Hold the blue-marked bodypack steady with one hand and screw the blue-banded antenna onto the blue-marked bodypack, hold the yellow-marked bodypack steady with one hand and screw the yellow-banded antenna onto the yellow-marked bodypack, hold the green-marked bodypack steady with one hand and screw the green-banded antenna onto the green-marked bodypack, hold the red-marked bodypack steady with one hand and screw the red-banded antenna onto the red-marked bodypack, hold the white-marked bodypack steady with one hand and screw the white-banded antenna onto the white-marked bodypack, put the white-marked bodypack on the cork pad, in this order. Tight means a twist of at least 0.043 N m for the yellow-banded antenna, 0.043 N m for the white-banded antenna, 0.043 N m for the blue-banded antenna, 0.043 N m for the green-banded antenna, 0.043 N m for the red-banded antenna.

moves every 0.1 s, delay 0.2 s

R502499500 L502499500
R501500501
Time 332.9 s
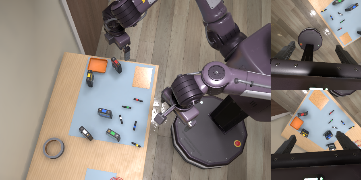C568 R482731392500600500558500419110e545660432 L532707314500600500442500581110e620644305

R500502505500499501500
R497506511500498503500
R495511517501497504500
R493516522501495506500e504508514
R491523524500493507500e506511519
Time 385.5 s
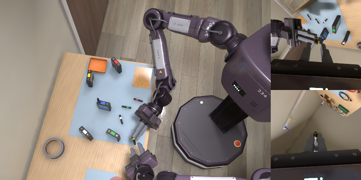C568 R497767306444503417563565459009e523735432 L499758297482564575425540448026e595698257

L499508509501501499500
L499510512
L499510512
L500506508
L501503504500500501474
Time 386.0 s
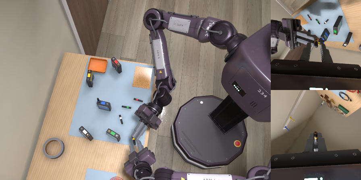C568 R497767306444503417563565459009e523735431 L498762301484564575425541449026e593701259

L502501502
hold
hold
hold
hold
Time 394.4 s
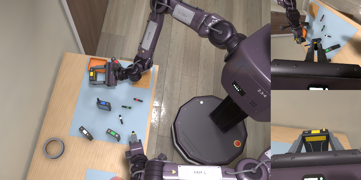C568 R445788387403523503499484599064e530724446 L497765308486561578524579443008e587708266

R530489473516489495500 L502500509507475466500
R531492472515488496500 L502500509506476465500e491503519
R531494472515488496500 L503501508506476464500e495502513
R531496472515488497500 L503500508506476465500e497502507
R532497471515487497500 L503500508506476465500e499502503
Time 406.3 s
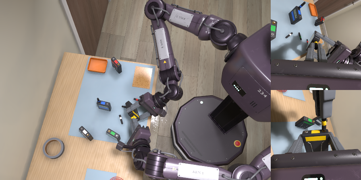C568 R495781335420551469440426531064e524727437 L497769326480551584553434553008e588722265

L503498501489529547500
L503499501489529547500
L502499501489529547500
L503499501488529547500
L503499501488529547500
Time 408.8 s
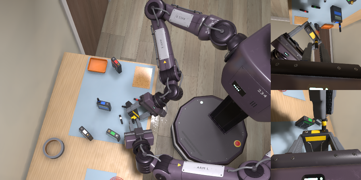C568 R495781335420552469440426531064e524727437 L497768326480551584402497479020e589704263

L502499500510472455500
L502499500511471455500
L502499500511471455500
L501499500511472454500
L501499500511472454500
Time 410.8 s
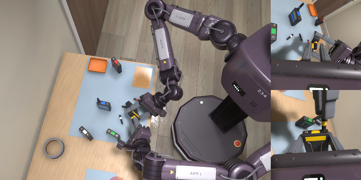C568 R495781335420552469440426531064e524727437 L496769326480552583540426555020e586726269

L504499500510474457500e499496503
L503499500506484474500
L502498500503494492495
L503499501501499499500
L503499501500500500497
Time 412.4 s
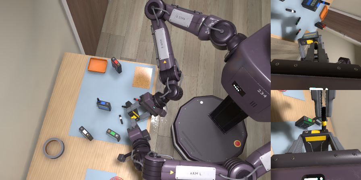C568 R495781335420552469440426531064e524727437 L496769326480552583463417542008e586726269

L502499501489529546500
L502499501489529546500
L503499501489529546500
L503499501489528546500
L503499501489528546500
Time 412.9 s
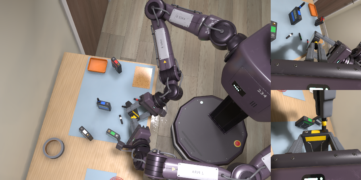C568 R495781335420552469440426531064e524727437 L496769326480551583554435553008e588722265

L503499502489528546500
L502499502489529546500
L502499502489529545500
L503500502489528545500
L503499502489528546500
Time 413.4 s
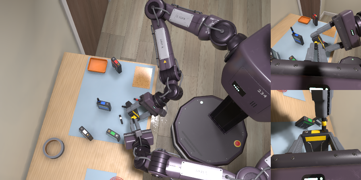C568 R495781335420551469440426531064e524727437 L496768326480551584598516514008e590716261

L503499501489528546500
L503499502489529546500
L503500502489529546500
L503500502489528546500e498488504
L503500502489528546500
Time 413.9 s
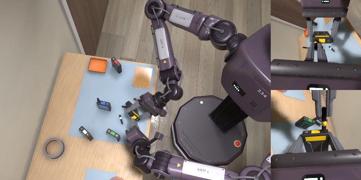C568 R495781335420551469440426531064e524727437 L496768325480551583544581461008e591710260

L503499502489529546500
L503499502489529545500
L503500502489528545500
L503500502489528546500
L503500501489529546500e497501506
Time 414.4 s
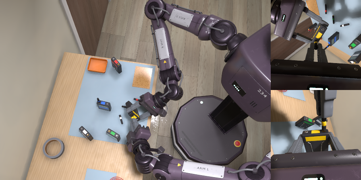C568 R495781335420551469440426531064e524727437 L496768326480551583446565447008e590704262

L503499501489529545512
L503500501489528545500e497503503
L502500502489526543500
L502499501493517526500e498504502
L501498500499504506500
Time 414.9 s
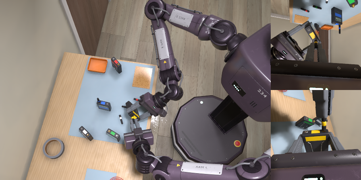C568 R495781335420552469440426531064e524727437 L497769326480551583402484486008e588702264

L502499499505489482500
L502499500509477463500
L501499500510472455500
L502499500511471454500
L502498500511471454500
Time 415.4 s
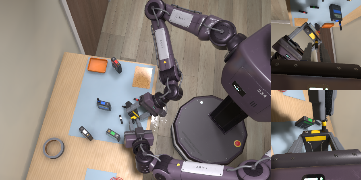C568 R495781335420552469440426531064e524728437 L497769326480551583402490483020e589704263

L502499499511472454500
L501499499511472455500
L502499500511472455500
L502499500510472455500
L502499500510472454500
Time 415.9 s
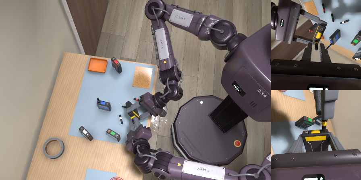C568 R495781335420552469440426531064e524727437 L497769326480551584453570446020e591709260

L501499500511471454500
L502499500511471454500
L502499500511472455500
L502499501511472455500
L502499501511472454500
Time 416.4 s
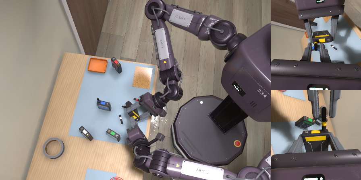C568 R495781335420552469440426531064e524727437 L497769326480552583552578464020e590715261

L502499500511472454500
L502499500511472455500e495506508
L502499500511472454500
L502499500511472454500
L503500501511472455500
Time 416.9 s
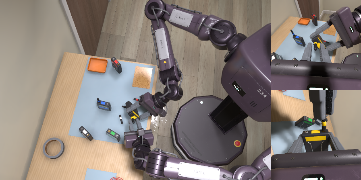C568 R495781335420552469440426531064e524727437 L496768326480551583598507519020e589721264

L503499501511472455500
L502499500511472454500
L503499500511472454500e494500510
L503499500511472454493e497497504
L503499500511472455500e498498503
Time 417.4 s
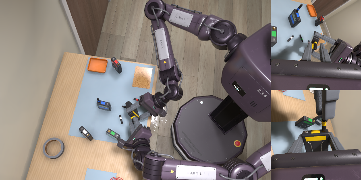C568 R495781335420552469440426531064e524727437 L496769326480552583545429555020e586726269

L503499501510474458500e498498504
L503499501507484474494
L502498500503494491500
L502498500500499499497
hold
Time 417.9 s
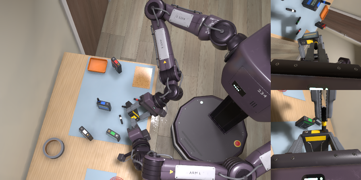C568 R495781335420552469440426531064e524727437 L496769326480552583460418541009e586726270

L503499500
L503499500500500500497
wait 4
L503498499
hold
hold
L502499500496512520500
L502499500491524540500
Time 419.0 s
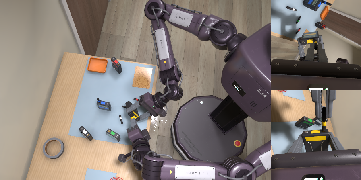C568 R495781335420551469440426531064e524727437 L496769326480552583458419541008e586726270

L503498499489528546500
L503498499489528546500
L502498500489528546500
L502498500489528546500
L502498500489528546500
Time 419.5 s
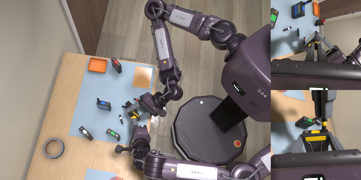C568 R495781335420551469440426531064e524727437 L497769326480551584532423555008e588723266

L503498500489528546500
L503498500489528546500
L503498500489528546500e503485495
L503499500489529546500
L503499501489529546500
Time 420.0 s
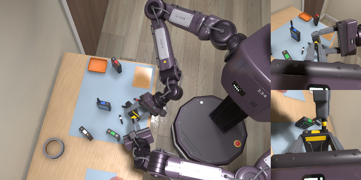C568 R495781335420551468440426531064e524727437 L496769326480551583596495526008e590718262

L503499501489528546500
L503499501489528546500
L503499501489529546500
L503499501489529546500
L503499501489528546504
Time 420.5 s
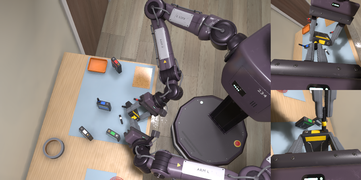C568 R495781335420551468440426531064e523726437 L496768326480551583563572471008e591710260

L503500500489528546500
L502500500489528546500
L502499500489528546500
L501498500489529546500
L502498500489529546500
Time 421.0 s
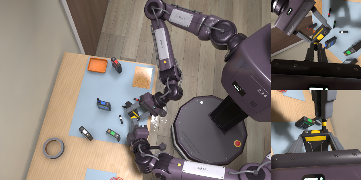C568 R495781335420551469440426531064e523726437 L497769326480551583465576445009e590705262

L502498500489528546500e496499506
L502498501489528546517e497502502
L502498501489529546500e499504501
L503498501490528543500
L503499501494517527500
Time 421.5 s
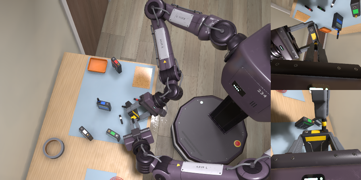C568 R495780335420551468440426531064e524726437 L496769325480552583403503475009e589702264

hold
hold
hold
hold
hold
hold
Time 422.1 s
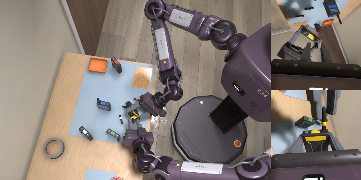C568 R495781335420552469440426531064e524727437 L497768326480552583408461502026e588702265

hold
L501499500
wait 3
L504495493
R502500502 L505491487
R501503506 L505490484
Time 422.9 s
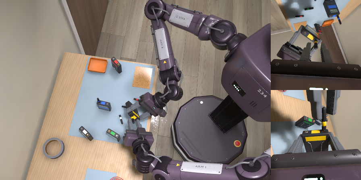C568 R495781335420552469440426531064e524727437 L496769326480552583408462502026e588702265

R497507513499501500500 L505491486
R487508524494506501500 L504493491
R478508533490511501500 L503497498500501500500
R469506538487514502500
R466506540485517503500
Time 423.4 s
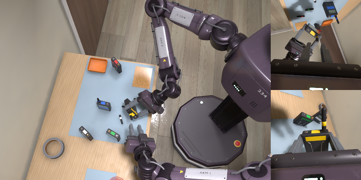C568 R492784341419551470441428536064e524722438 L498764319480552583408462501026e591700262

R464505539483518503500
R463504537481518504500
R462504537480517505500
R462505537480516505500
R462505537480516506500
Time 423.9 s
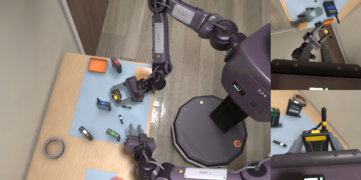C568 R472787362410539483461442572064e528721444 L498765319480552583408462502026e591700262

R463506537479516507500
R463509536479515507500
R463512535479514508500
R468517531481512508500
R473523525484509507500
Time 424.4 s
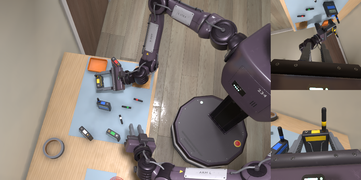C568 R449792383403525499492474596064e528724444 L498765319480552583408462502026e591700262

R483524516489506505500
R494521507495503502500
R501515501
R503508499500500500519
R502503499
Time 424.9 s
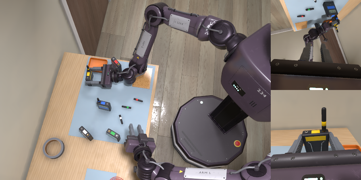C568 R436804395401515508508500600064e524732436 L498765319480552583408462502026e591700262

hold
R502499500
hold
hold
hold
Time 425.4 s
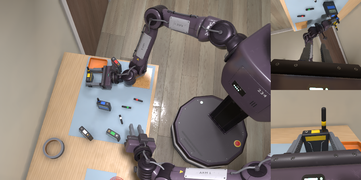C568 R436806394401515508508500600075e524734434 L498764319480552583408462502026e591700262

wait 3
R501498500
R501497500
R501497499
hold
hold
R502498500 L502499500501499499500
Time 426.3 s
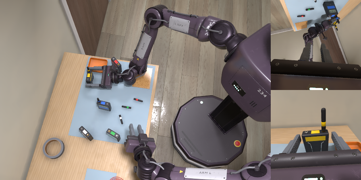C568 R436806394401515508508500600083e524734434 L498765319480552583408462502026e591700262

R503494500 L502500499503495493500
R506488500e499492503 L503501497506490485500
R510478499 L505502496509485475500
R514470497500500499460 L506503495512481467500
R524470492499500493460 L505503494513479464500
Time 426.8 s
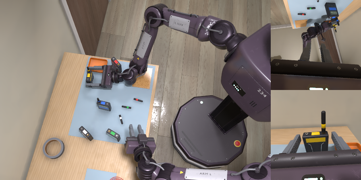C568 R437804394401515508508500600083e524732435 L498765319480550584404473493026e592701260

R532474486497499488460 L505504495513480465500
R533485483496499486500 L505503496511483469500
R530495482496499485460 L504502496510486473500
R527500482496498484471 L503502496509488476500
R525502483496499485500 L502502496508489478500
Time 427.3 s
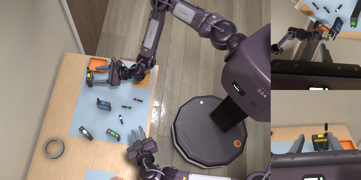C568 R450791389405531507508502600055e531721448 L500767316479543588417539460026e595709255

R525503485496499486500 L503501497508490480500
R524504486497499486500 L504502497508491480500
R524505486497500485500 L504502496508491479500
R528507483496500483500 L503502496509490476500
R530507482496500481500 L503502496510489473500
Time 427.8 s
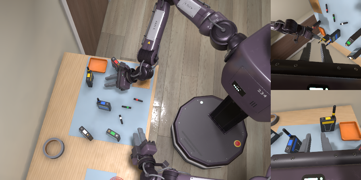C568 R463792380417555501507507600026e536717453 L501769314478538590451575456026e597715252

R533509480496500479500 L504502497509490475500
R538511476496500476500 L504501498506492482500
R542514474496500474500e480501475 L503500498504495489500
R542516473496501474500e481501474
R534515477497501478500e485504478
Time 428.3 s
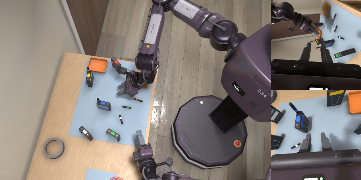C568 R480797369442581495510513599026e528718445 L502770312477534591497594465026e599720251

R523514485498500485500
R512509492499500492500
R506503496
hold
hold
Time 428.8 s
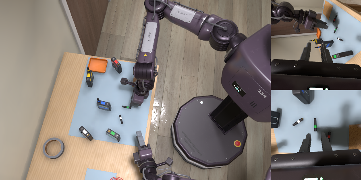C568 R495804359472596491515514598026e522719437 L502770312477533592501594466026e599721251

hold
R498508499
R496518498
R494525498
R493527498
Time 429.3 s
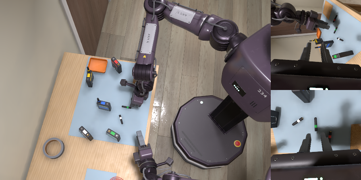C568 R494807359472596491515513598026e522720436 L502770312477533592501594466026e599721251

R495524498
R496519498
R497512498 L502499500
R499506499500501500474
hold
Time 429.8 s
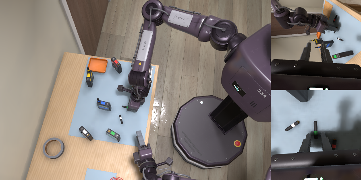C568 R491820357472596491516513598026e520725432 L502770312477533592501594466026e599721251

R501500500
hold
hold
hold
hold
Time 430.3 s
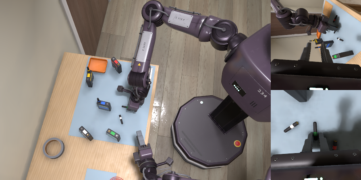C568 R490821357473596492516513598010e520725432 L502770312477533592501594466026e599721251

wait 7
R502494500
R503487500500499501500
R504476499500495500500
R506465496500489499500
R508458489500477499500
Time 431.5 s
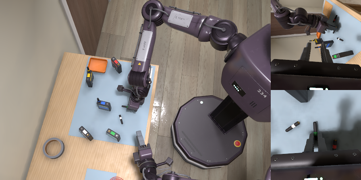C568 R491819357472596491516514598009e520724432 L502770312477533592501594466026e599721251

R508458483500467500500
R507461480499461501500
R506466479498459502500
R506470477496458504500
R506472477495458505500e499491500
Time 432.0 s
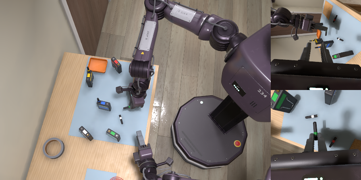C568 R494798351479596479468514594009e522718437 L502770312477533592501594466026e599721251

R506474477494459507500
R505475477493459509500
R506478476492460510500
R506480475491461511500
R505483477490465512500
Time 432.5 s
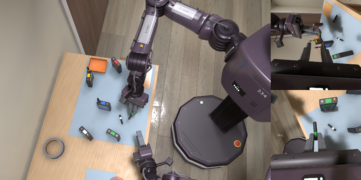C568 R496783338494591459410512541009e522715437 L502770312477533592501594466026e599721251

R505486478491471511500
R505492483494480508500
R504496488496488505500
R502498494
R502499498499499500500
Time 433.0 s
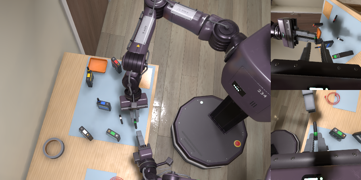C568 R498775326506583445402495483009e520715434 L502770312477533592501594466026e599721251

R502499500
hold
hold
hold
L500502506
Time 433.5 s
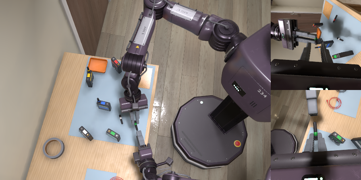C568 R499775325507582443403493478009e520715434 L502770312477533592501594466026e599721251

L498504513
L497505517
L497505516
L499504511
L501501506500500500474
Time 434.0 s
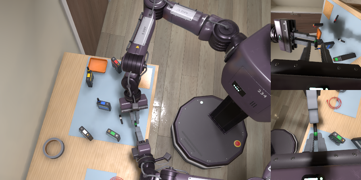C568 R499775325507582444403493478009e520715434 L500772318477533592501594466026e597722253

L502500502
hold
hold
hold
hold
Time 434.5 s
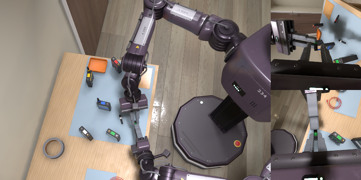C568 R499775325507582444403493478009e520715434 L500773320477533592501594466021e596723255

hold
hold
L502499500
hold
hold
R501499500500500501517
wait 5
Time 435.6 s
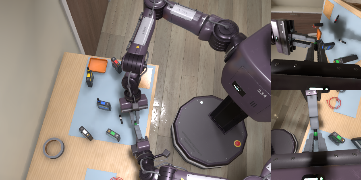C568 R499775325507582444403493478017e520715434 L500773320477533592501594466008e596723255

R502494503
R501486509
R497486514496504501500
R492496516489512502500
R489509515484518503540
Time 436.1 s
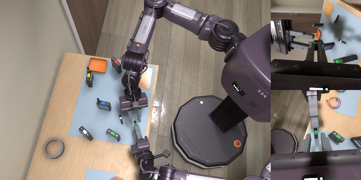C568 R499772326507582444403493478026e521714436 L500773320477533592501594466008e596723255

R488517512481520504540
R488522508480520503540
R487525505479519502540
R486528504477518503540
R485530505477518503537
